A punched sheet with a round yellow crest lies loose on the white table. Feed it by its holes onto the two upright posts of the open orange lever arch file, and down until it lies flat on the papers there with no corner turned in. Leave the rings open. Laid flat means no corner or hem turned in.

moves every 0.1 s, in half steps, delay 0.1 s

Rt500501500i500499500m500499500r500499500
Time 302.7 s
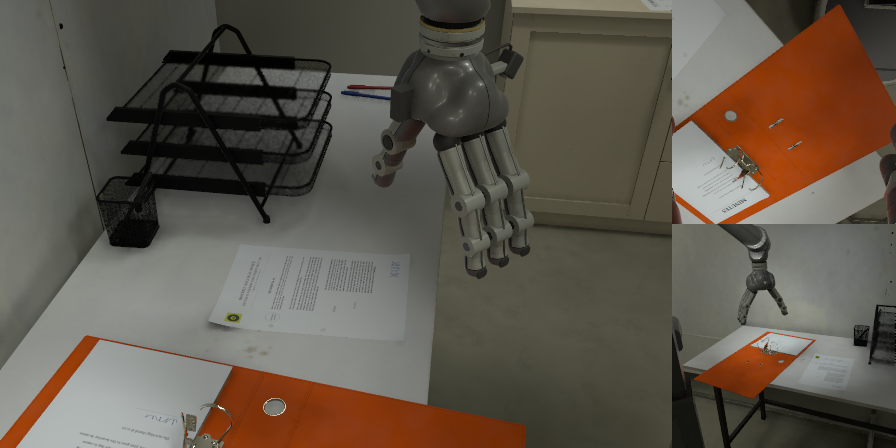C535 R527607410500600500558500418153t500408676i530590678m500590678r470590678e558482335

R499502504500498500500t500509500i500491500m500491500r500491500
R495506509500496502500t500512500i500488500m500488500r500488500
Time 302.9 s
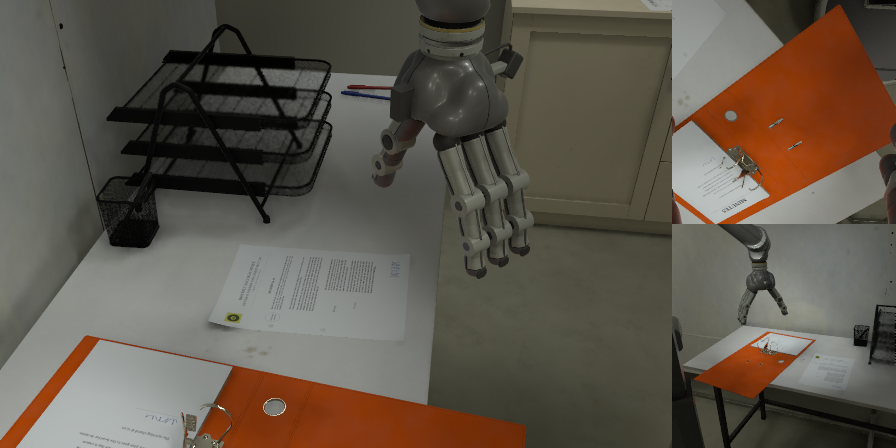C535 R527607410500600500558500419153t500409676i530589678m500589678r470589678e558482335

R491514520500492502500t500511499i500489499m500489499r500489499
R485522533503486504500t500508499i500490499m500490499r500490499
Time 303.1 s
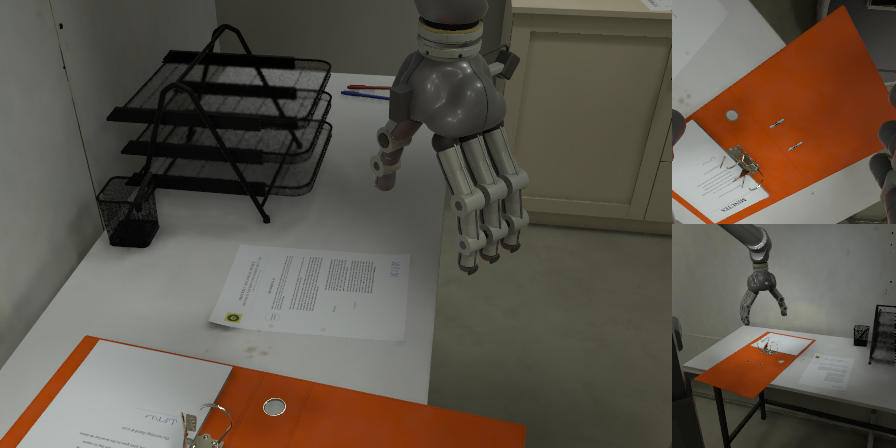C535 R526608412499600500561500420136t500419676i530578678m500578678r470578678e555483336

R477528546503482506500t500507500i500489500m500489500r500489500
R475532553503478506500t500506500i500488500m500488500r500488500
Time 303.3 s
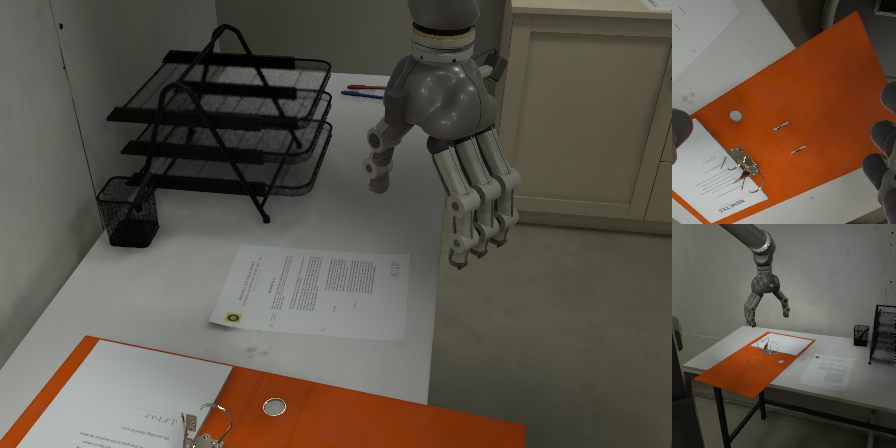C535 R523612417498600501566502425126t500423676i530572678m500572678r470572678e550486340

R475534555505476505500t500507500i500488500m500488500r500488500
R473534555505476507500t500507499i500488500m500488500r500488500
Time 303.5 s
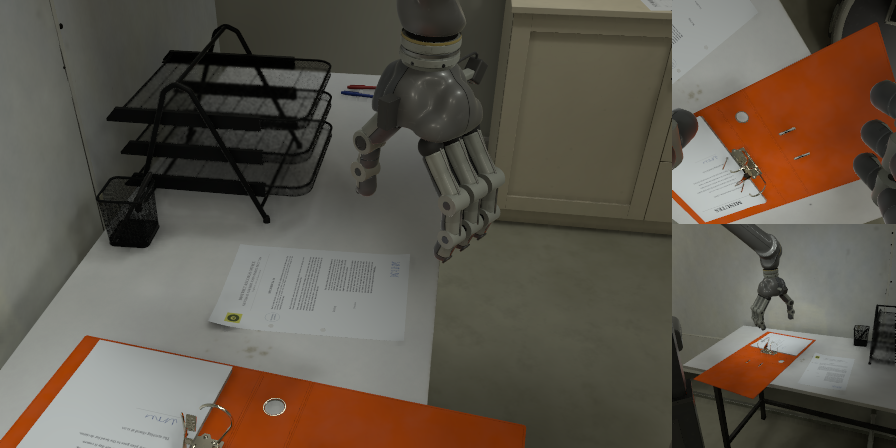C535 R521615422496600501571503430117t500425676i530566678m500566678r470566678e548488342

R473532557505478507500t500508499i500488500m500488500r500488500
R473534557505478507500t500509499i500488500m500488500r500488500
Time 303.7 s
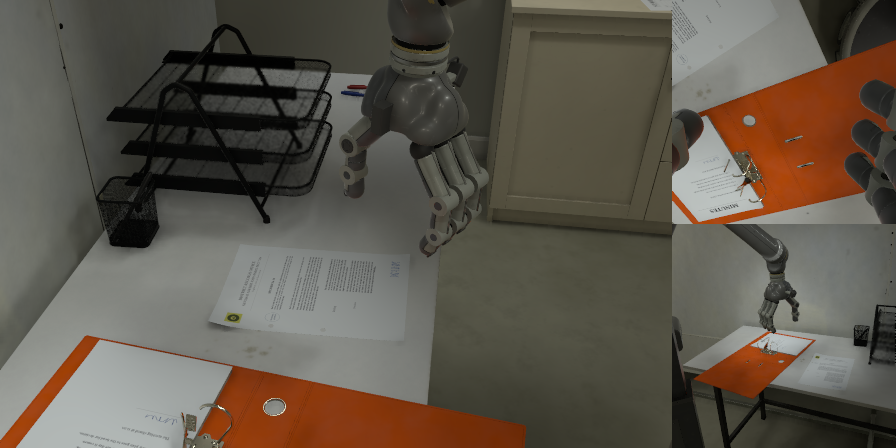C535 R518618428494600502577506436106t500430676i530559678m500559678r470559678e544491348

R473534555505476507500t500510500i500489500m500489500r500489500
R475534557505476507500t500510500i500495500m500495500r500495500
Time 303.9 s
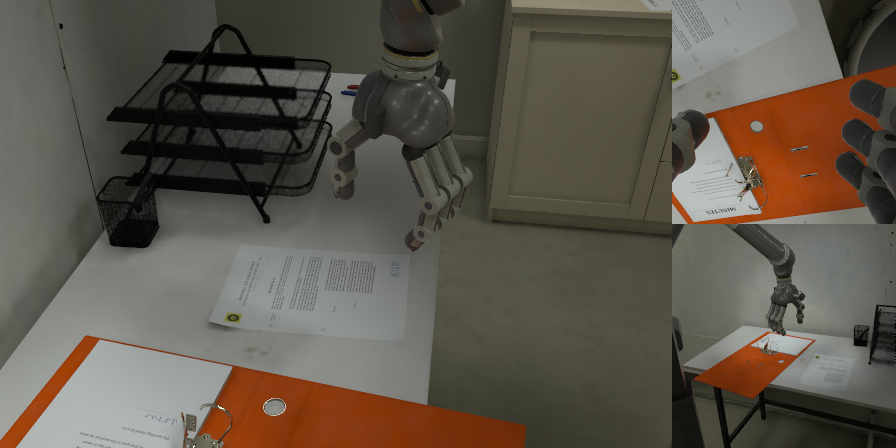C535 R515622435492600503582508443094t500435676i530552678m500552678r470552678e541495353

R475534557506476509500t500511500i500496500m500496500r500496500
R473534557504476510500t500511500e500532559
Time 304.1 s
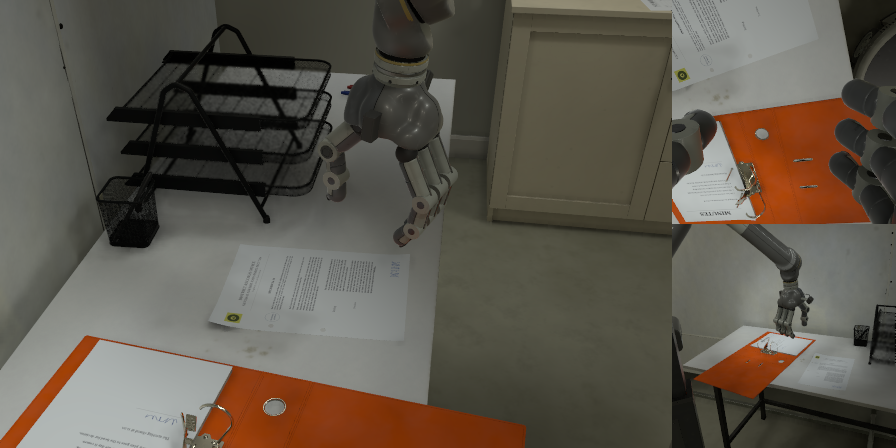C535 R511627442488599504588512454083t500442676i530548678m500548678r470548678e539501362

R473534555503476508500t500511500e500534559
R473534557505478507500t500506500i500494500m500494500r500494500e499538555
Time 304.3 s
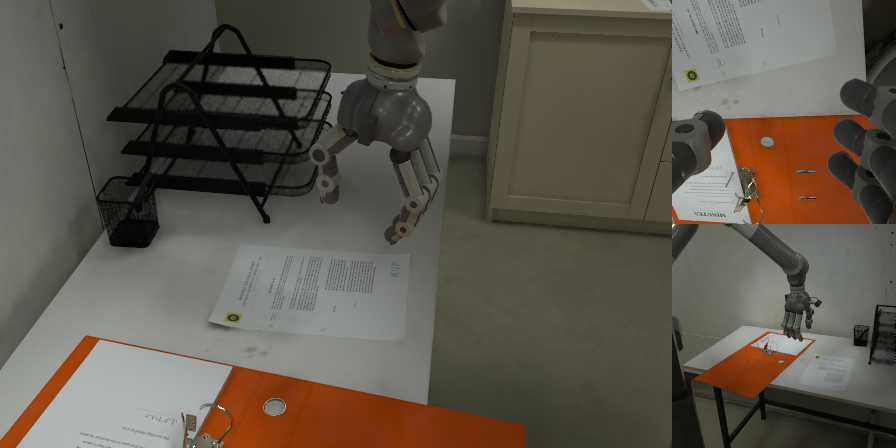C535 R509630447486599503591514460077t500446676i530547678m500547678r470547678e538503366

R473534557505478507500i500499500m500499500r500499500
R473532555505476507500t500507500i500496500m500496500r500496500
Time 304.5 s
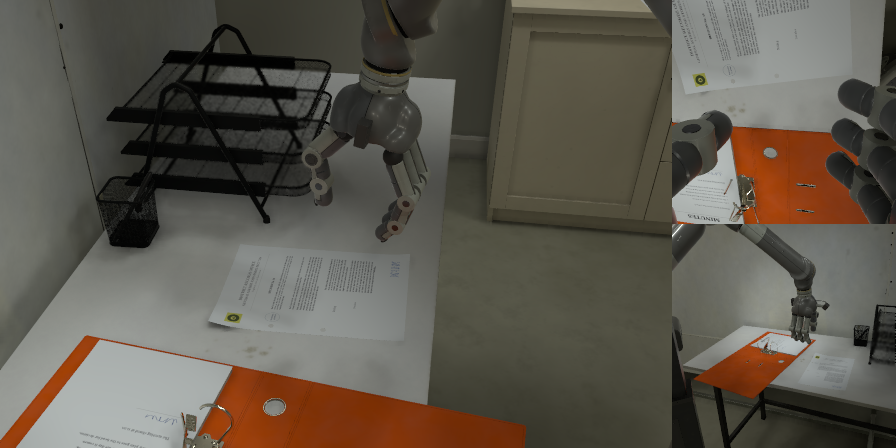C535 R506634454484599503593516468071t500450676i530544678m500544678r470544678e538507372

R475530553505478507500t500502500i500502500m500502500r500502500
R477528546505482507500
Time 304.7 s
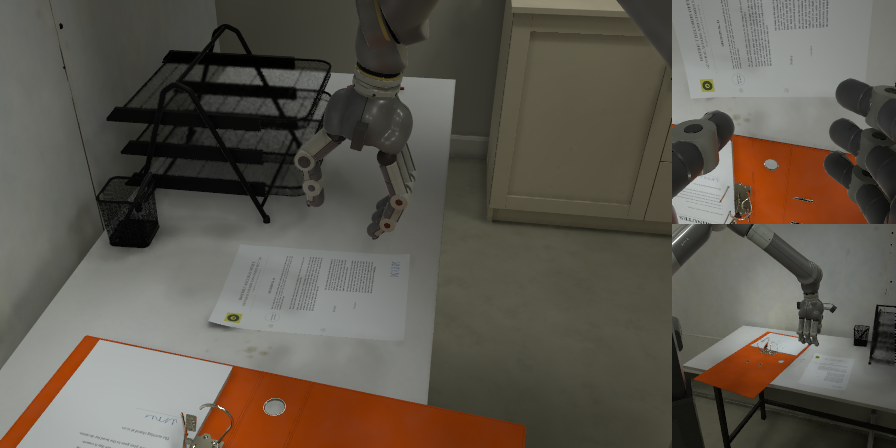C535 R503639461481598503596519479067t500453676i530543678m500543678r470543678e538515381

R484520535503486506500
R490512524503490504500
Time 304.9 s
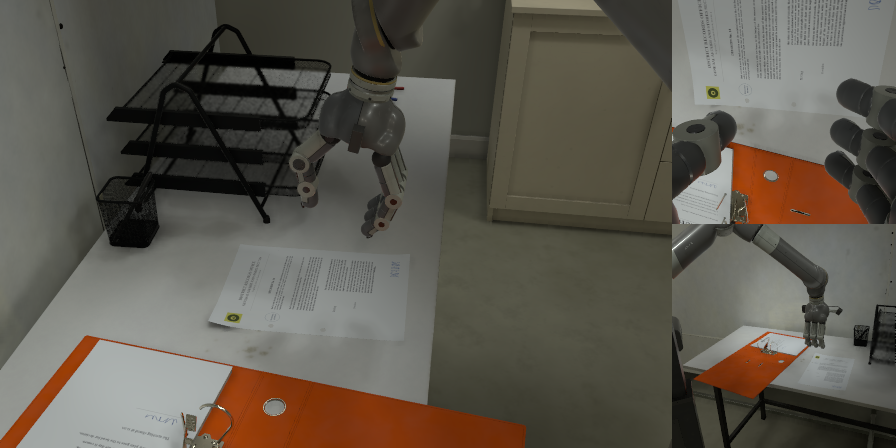C535 R501641465479598502597521485069t500453676i530545678m500545678r470545678e538519385

R494506511
R496502503502498502500
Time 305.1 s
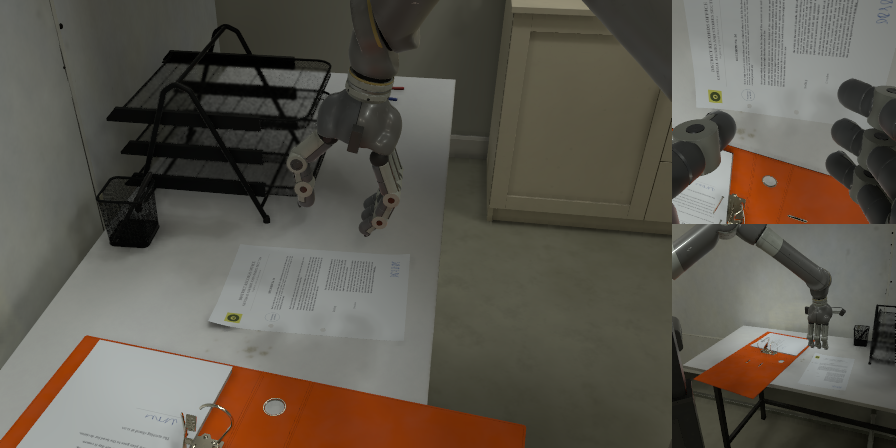C535 R500642467478598503597522487070t500453676i530545678m500545678r470545678e538520386

hold
hold
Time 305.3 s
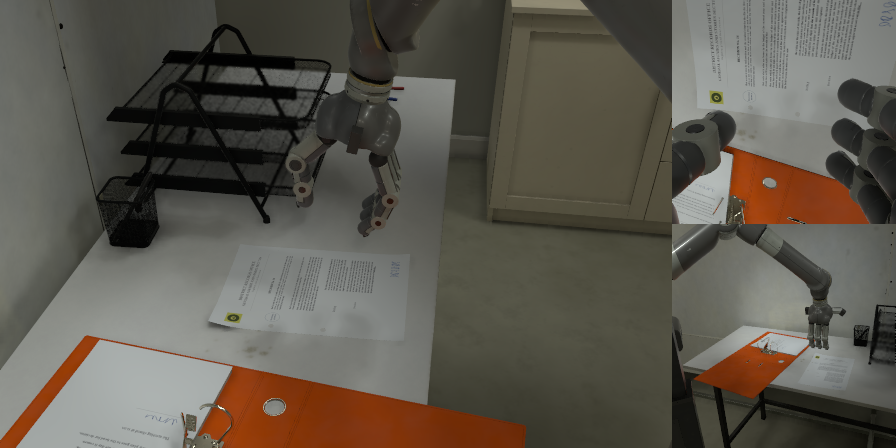C535 R500642467478598503597522488070t500453676i530545678m500545678r470545678e538520386

hold
R500504500
R500514500e502514502
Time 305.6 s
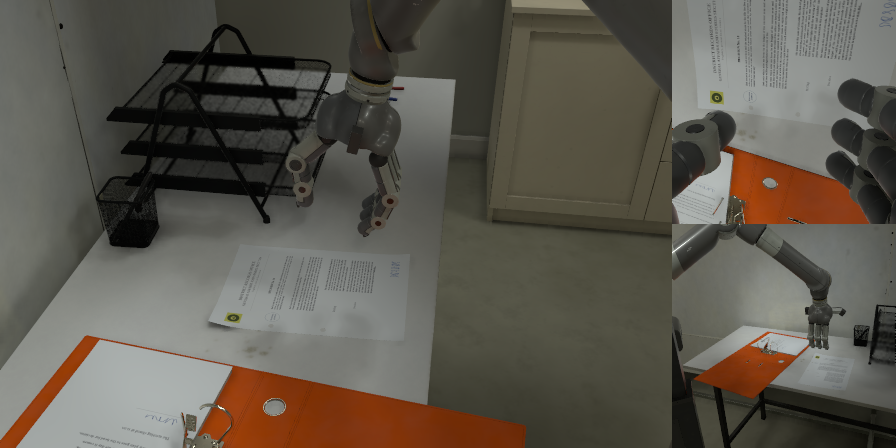C535 R500642467478597503597522487070t500453676i530545678m500545678r470545678e538520386

R502528500e502528502
R502540500e500540502
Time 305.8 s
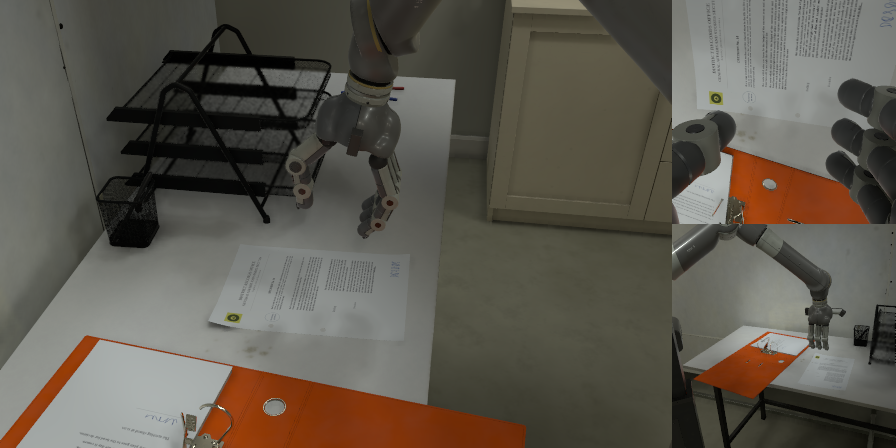C535 R500644467478597503597522487070t500453676i530545678m500545678r470545678e538521386

R500550500e499546504
R500550500e499546504
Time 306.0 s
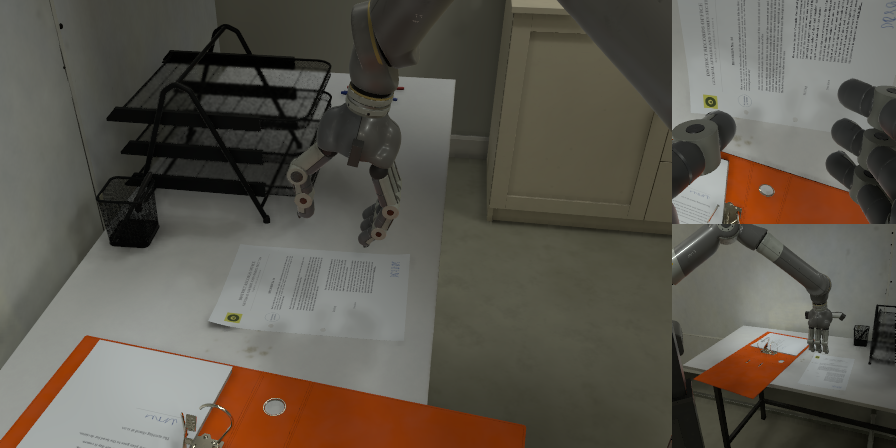C535 R500650467478597503597522487070t500453676i530545678m500545678r470545678e538528387

R500542500e500542500
R500536500e500540498
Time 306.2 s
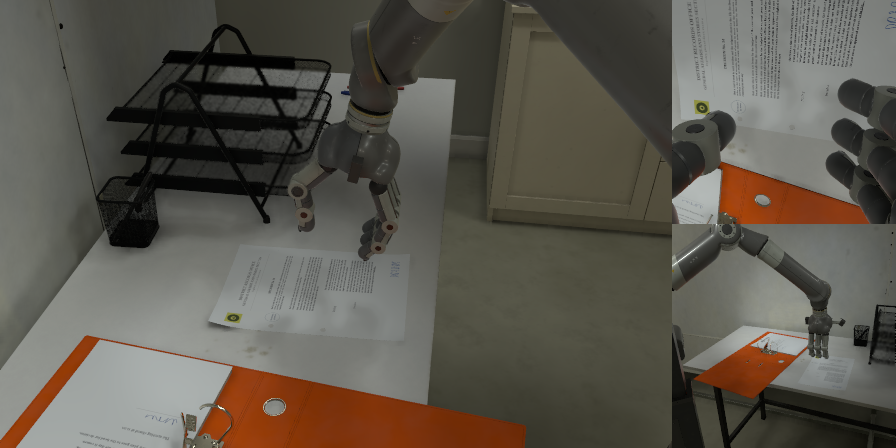C535 R500654467478598503597522487070t500453676i530545678m500545678r470545678e538531387

R500540500e500540500
R500540500e500540500
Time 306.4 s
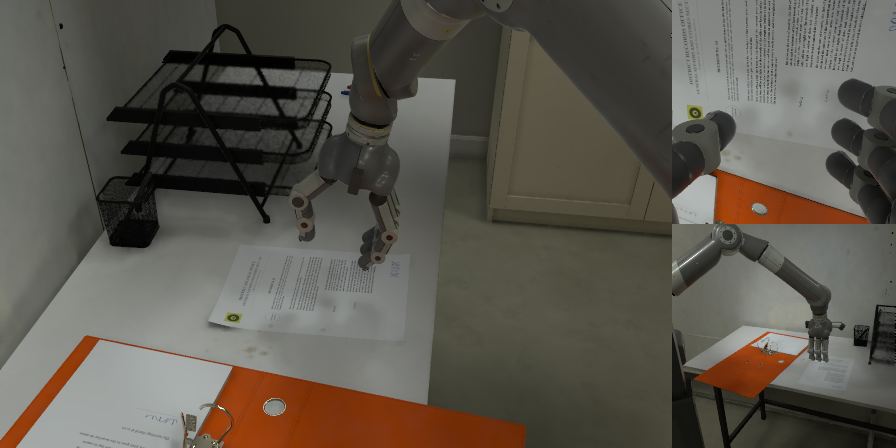C535 R500660467478597503597522487070t500453676i530545678m500545678r470545678e538537387

R500540500e500540500
R500536498e500538500
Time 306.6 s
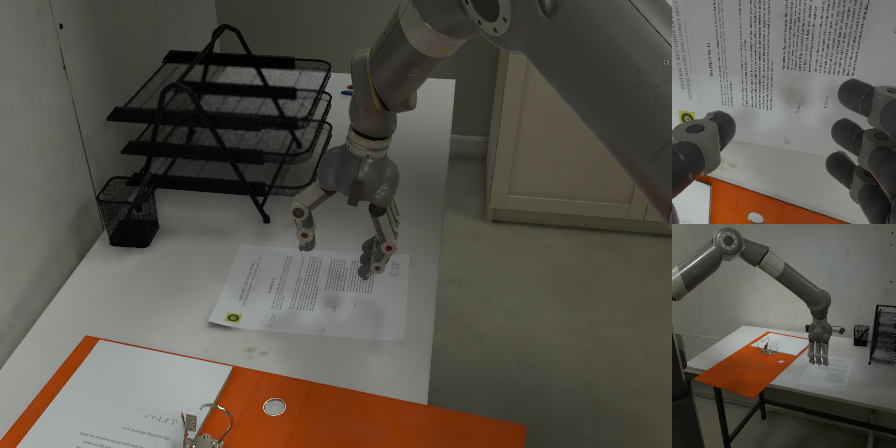C535 R500665467478597503597522487070t500453676i530545678m500545678r470545678e538542387

R500536500e500538500
R500536500e500538500
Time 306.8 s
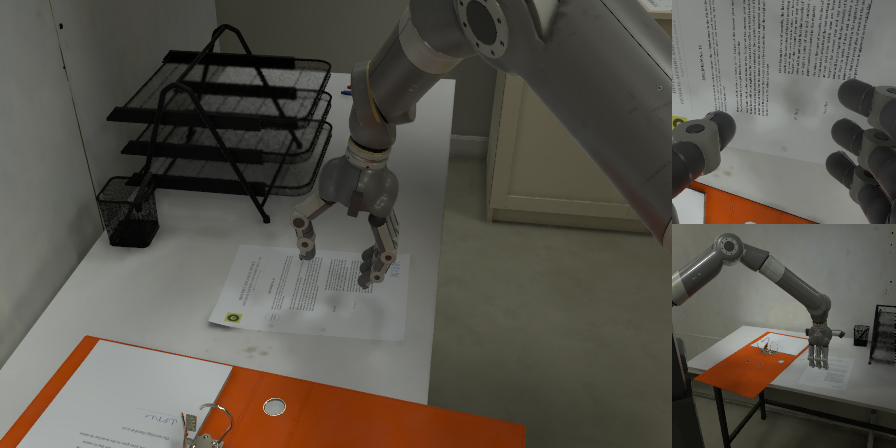C535 R500668467478597503597522487070t500453676i530545678m500545678r470545678e538544387

R500528500e502534498
R500514500e503520495
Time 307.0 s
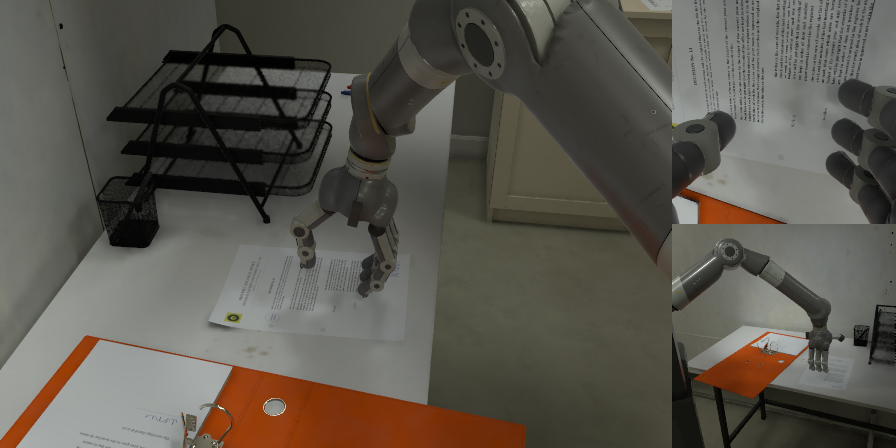C535 R500673467478597503597522487070t500453676i530545678m500545678r470545678e538550386

hold
hold
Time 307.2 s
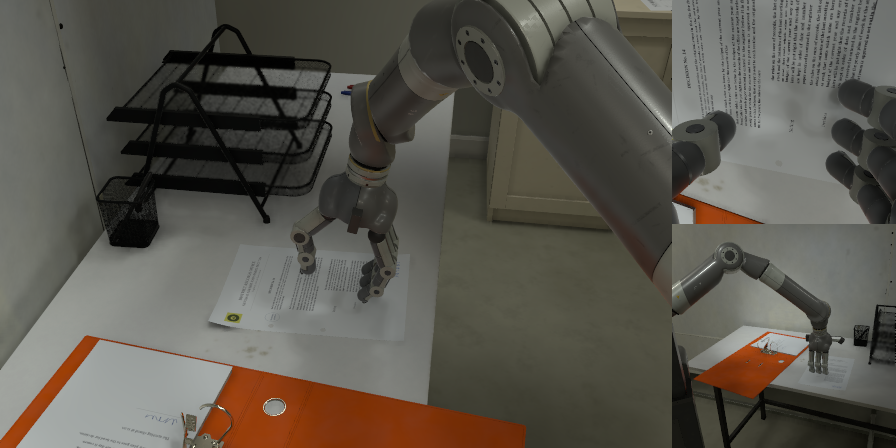C535 R500673467478597503597522488070t500453676i530545678m500545678r470545678e539551386

hold
hold
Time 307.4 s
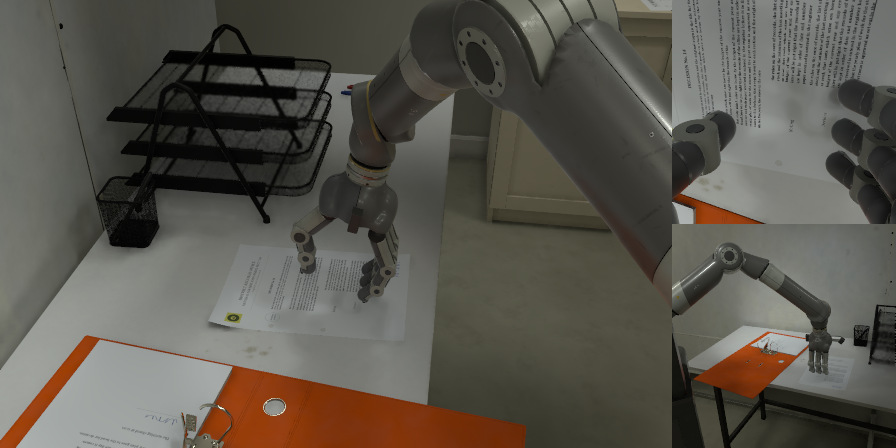C535 R500673467478597503597522487070t500453676i530545678m500545678r470545678e539551386

R498502500
R493506509
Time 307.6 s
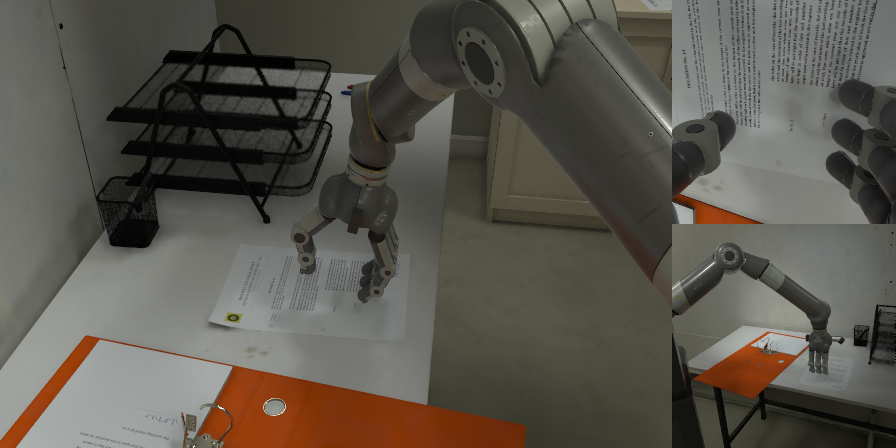C535 R500673467478597503597522487070t500453676i530545678m500545678r470545678e539551386

R485510519
R480518524
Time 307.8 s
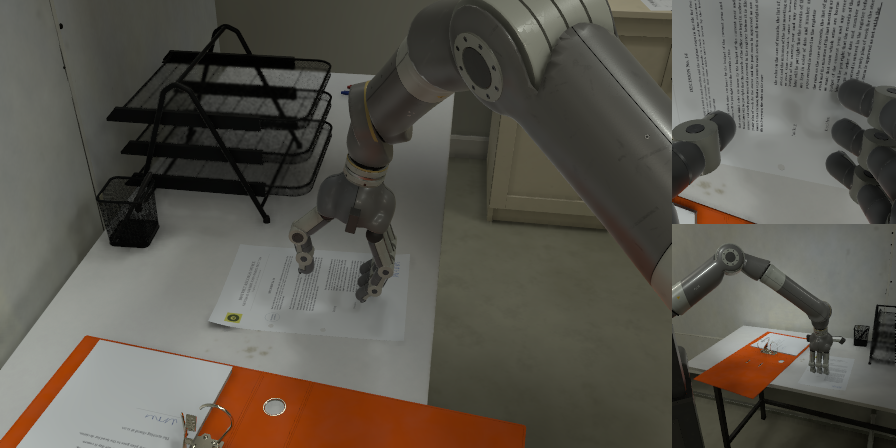C535 R499674468478597503597522487070t500453676i530545678m500545678r470545678e538552387

R478522526
R487522518
